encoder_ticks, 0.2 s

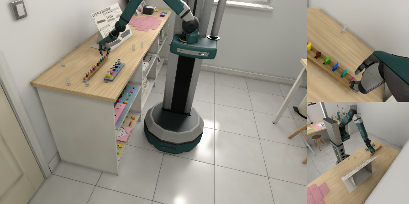R joints 81 40 109 -6 12, 176 -570 848, 13 0 -99, 0 -100 0, 12, tips 15 28 124, 16 66 125, 6 44 74. Torso joints 619. Base. Camera 1464 51 1526, -77 -14 -62, -23 97 6
2965,2505,3285,1975,2183,12,15,28,124,16,66,125,6,44,74,619,0,0,2048

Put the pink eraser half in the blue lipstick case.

2965,2523,3281,1959,2183,12,15,28,125,15,66,125,6,43,75,619,0,0,2048
